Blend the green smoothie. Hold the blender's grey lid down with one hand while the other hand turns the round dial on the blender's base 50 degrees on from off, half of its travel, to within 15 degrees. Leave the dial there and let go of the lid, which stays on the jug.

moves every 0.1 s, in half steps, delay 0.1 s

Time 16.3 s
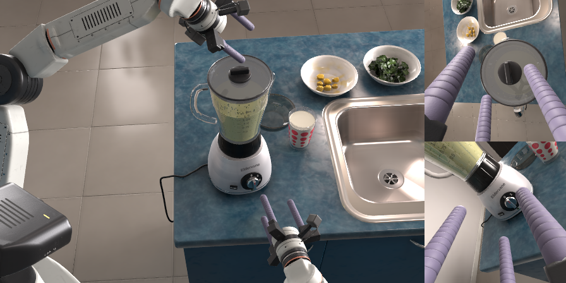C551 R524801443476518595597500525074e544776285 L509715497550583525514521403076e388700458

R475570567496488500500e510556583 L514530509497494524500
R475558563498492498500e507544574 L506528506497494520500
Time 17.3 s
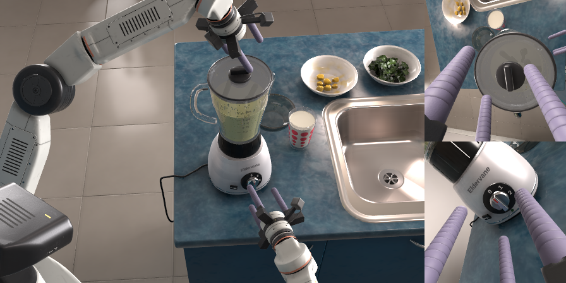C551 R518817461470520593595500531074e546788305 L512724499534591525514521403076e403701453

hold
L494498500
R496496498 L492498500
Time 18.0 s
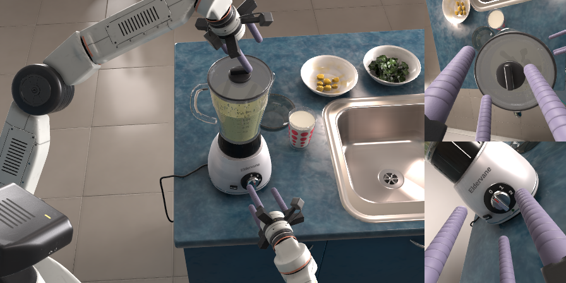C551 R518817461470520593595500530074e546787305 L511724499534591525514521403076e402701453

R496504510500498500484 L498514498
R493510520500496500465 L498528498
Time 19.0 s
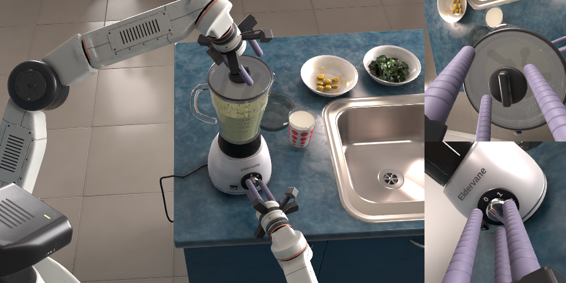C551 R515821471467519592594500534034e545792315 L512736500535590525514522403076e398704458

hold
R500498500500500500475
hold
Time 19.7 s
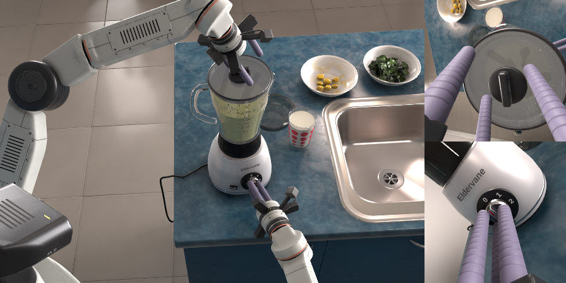C551 R515821471467519592594500534016e545792315 L512736500535590525514521403076e398704458

R496498500496502508500
R496498500493504518500
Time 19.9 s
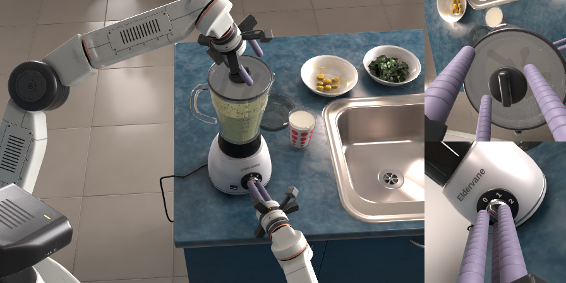C551 R515821471467519592594501533016e545792315 L512736500535590525514521403076e398704458

R496498500491506526500
R496498500489506532500
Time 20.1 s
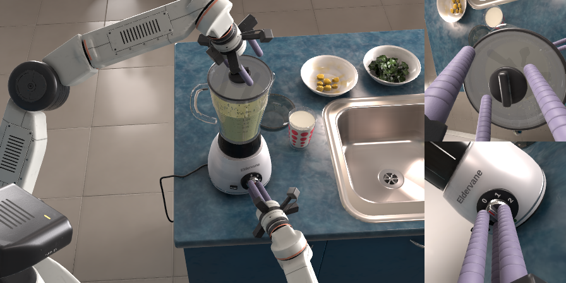C551 R515821471467520592594510531016e545792316 L512736500535590525514521403076e398704458

R496496500486506533500
R496496500486506533500e498506504
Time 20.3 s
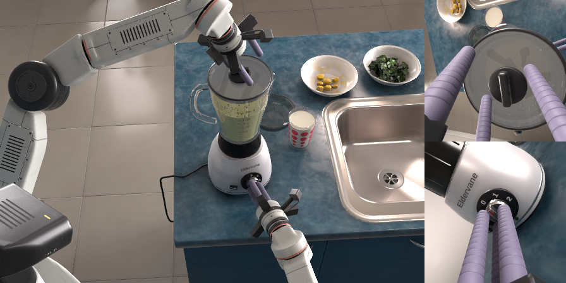C551 R515821471467520592593523528016e545791316 L512736500535590525514521403076e398704458

R496496500486506533500
R496496500488508534500
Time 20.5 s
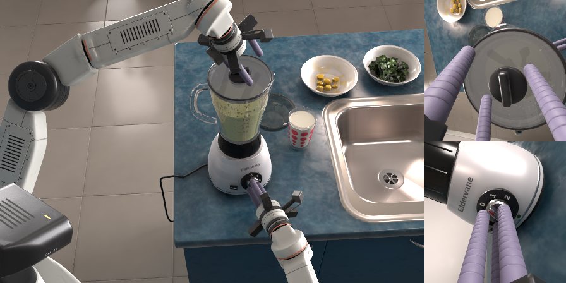C551 R516820471467520592590536524016e545791316 L512736500534590525514521403076e398704458

R496496500488508534500
R496496500488506534500e498506504
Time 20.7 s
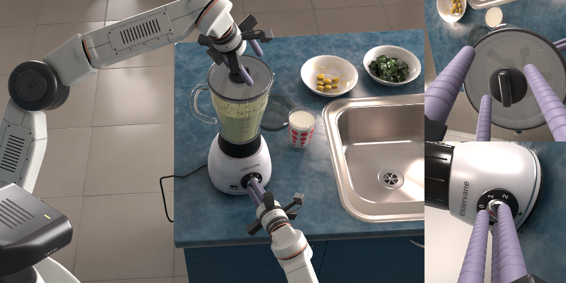C551 R516820471468520593585548520016e545791316 L512736500534590525514521403076e398704458

R496496500488506536500
R496496500488506534500
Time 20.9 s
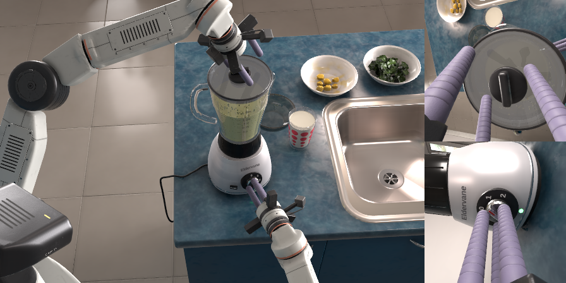C551 R516820471467520592577563514016e545790316 L512736500534590525514521403076e398704458

R496496500491506528500e498506504
R496496500493504522500
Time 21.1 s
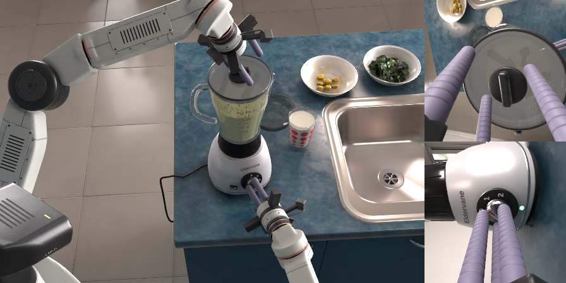C551 R516820471467520592571569510016e545790316 L512736500534590525514521403076e398704458

R496498500495502512500
hold
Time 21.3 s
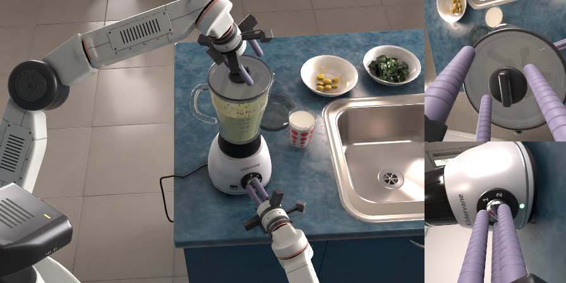C551 R516820471467520592566574507016e545790316 L512736500534590525514521403076e398704458

hold
R496498500500500500520
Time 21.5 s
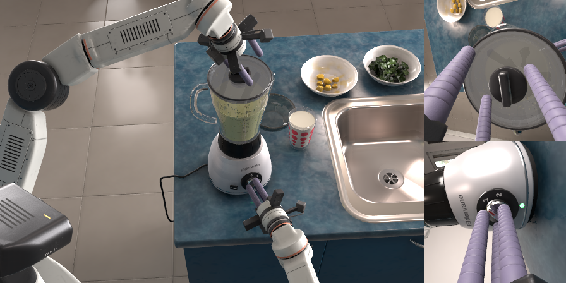C551 R516820471467520592566575507016e545790316 L512736500534590525514521403076e398704458

hold
hold
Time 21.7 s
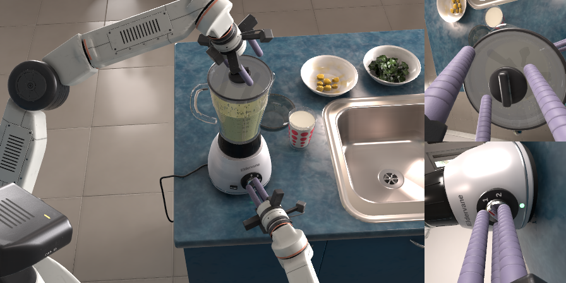C551 R516820471467520592566575507017e545790316 L512736500534590525514521403076e398704458

hold
R498498500
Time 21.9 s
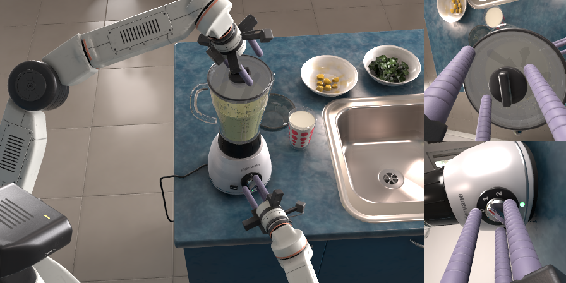C551 R516820471467520592566575507036e545790316 L512736500535590525514521403076e398704458

R503496488
R507492474500500500509 L498514498
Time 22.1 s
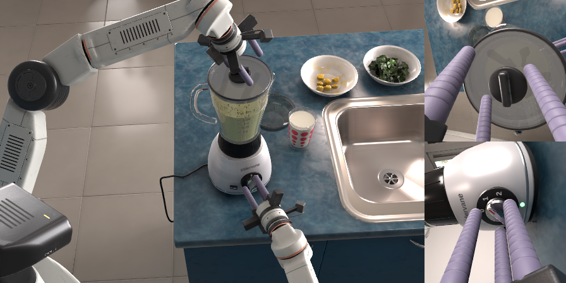C551 R515820471467520592566575507036e545790316 L512736500535590525514521403076e398704458

R514486455 L496496496
R519480441500500500513 L492474492
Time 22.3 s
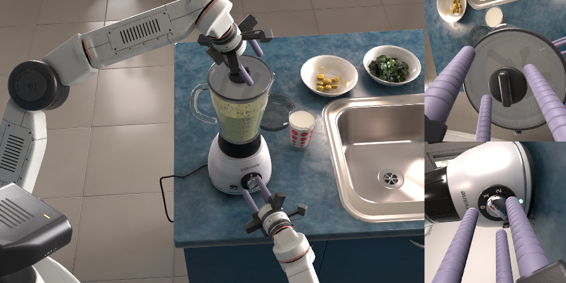C551 R517819467467520592566575507045e546790313 L512736500534591525514521403076e398704458

R523476435 L481436483
R519474433500498500512 L465406472
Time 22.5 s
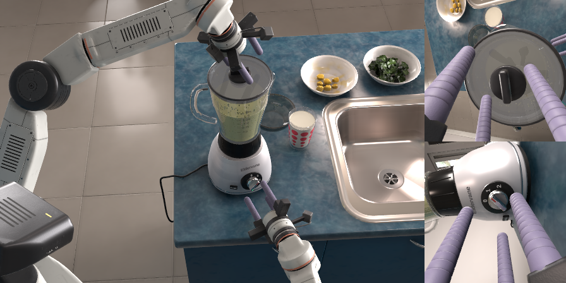C551 R520817460468520593566575507058e546788306 L512732499534591525514521403076e399703457

R517472433 L450406464
R519472439500500500505 L444422461
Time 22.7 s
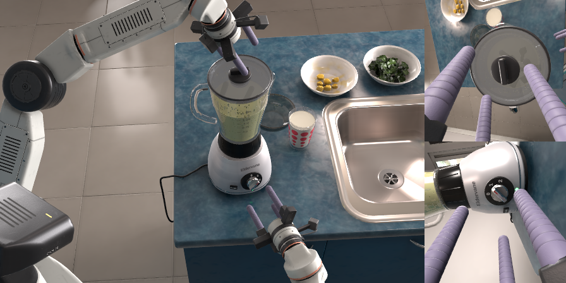C551 R522814453467520592566575507071e545787298 L507721495534591525514521403076e397700454

R514480455 L451446470
R507486472 L465468478
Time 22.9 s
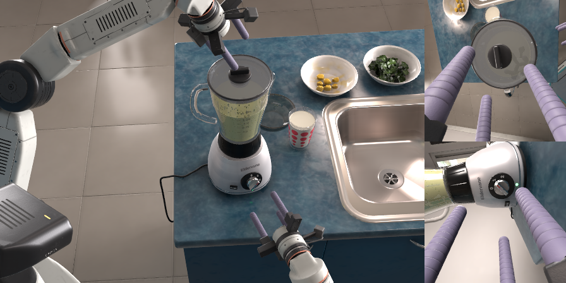C551 R524811446468520593566575507076e544785291 L501713491534590525514521403076e393696451

R503492488 L480486491
R500498498 L492496498
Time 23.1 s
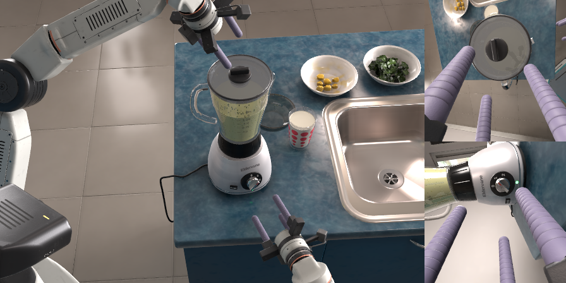C551 R525810443468520592566575507076e544784288 L499710489534591525514521403076e390694450

hold
hold
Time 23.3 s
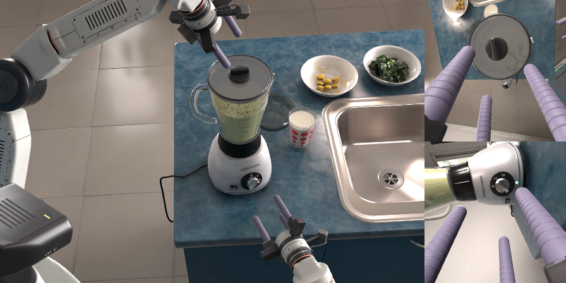C551 R525810444467520592566575507076e544784287 L499711489534591525514521403076e390693450

hold
hold
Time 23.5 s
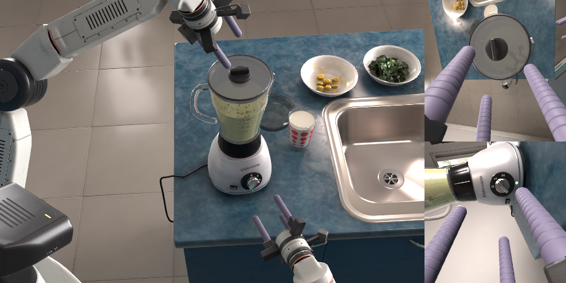C551 R525810444467520592566575507076e544784287 L499711489534591525514521403076e390693450

hold
L494500500
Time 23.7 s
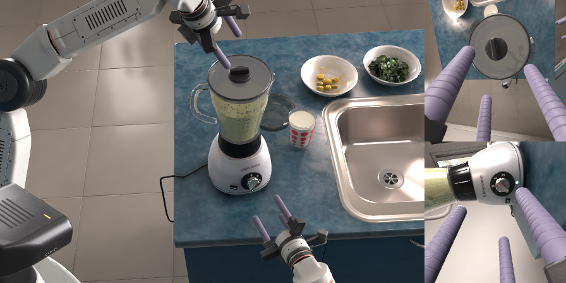C551 R525810443467520592566575507076e544784287 L498710489534591525514521403076e390693450

hold
hold
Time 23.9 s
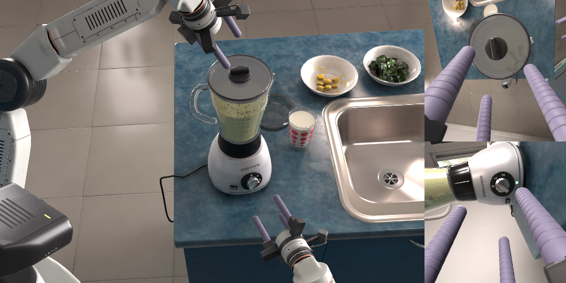C551 R525810444467520592566575507076e544784287 L498711489534591525514521403076e389693450

hold
hold
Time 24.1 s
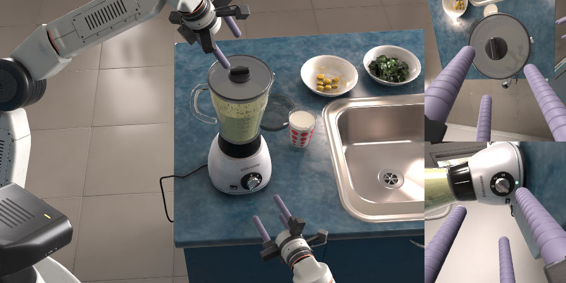C551 R525810444467520592566575507076e544784287 L498711489534591525514521403076e389693450

hold
hold
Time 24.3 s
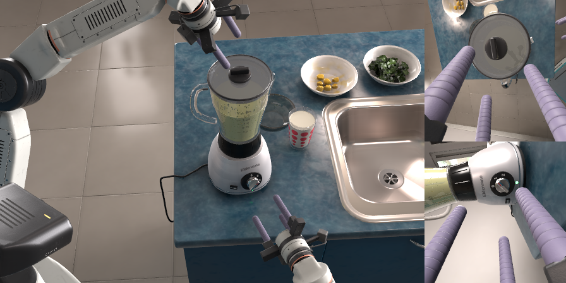C551 R525810444467520592566575507076e544784287 L498711489534591525514521403076e389693450

hold
hold
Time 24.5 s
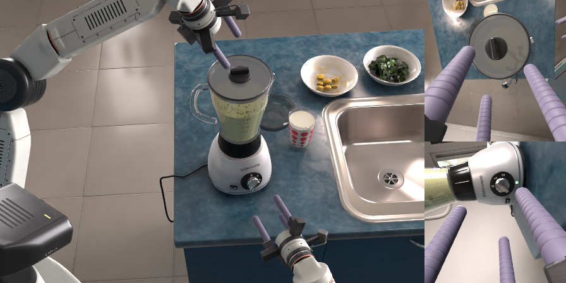C551 R525810444467520592566575507076e544784287 L498711489534591525514521403076e389693450

hold
hold
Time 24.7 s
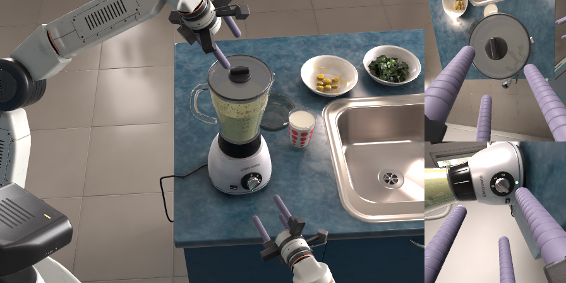C551 R525810444467520592566575507076e544784287 L498711489534591525514521403076e389693450

hold
hold
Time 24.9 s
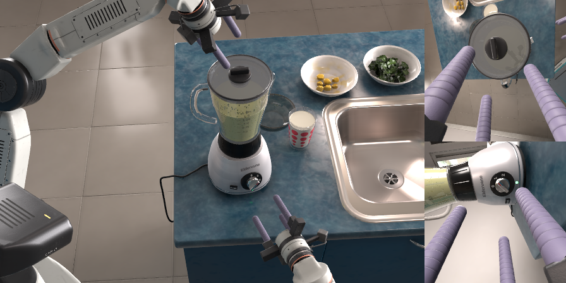C551 R525810444467520592566575507076e544784287 L498711489534591525514521403076e389693450

hold
hold
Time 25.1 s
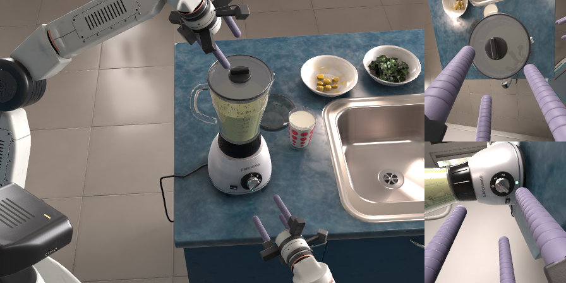C551 R525810444467520592566575507076e544784287 L498711489534591525514521403076e389693450

hold
hold
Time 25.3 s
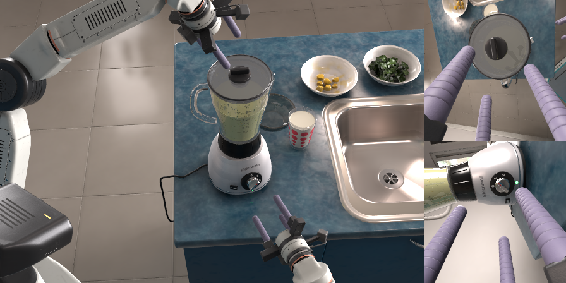C551 R525810444467520592566575507076e544784287 L498711489534591525514521403076e389693450

done
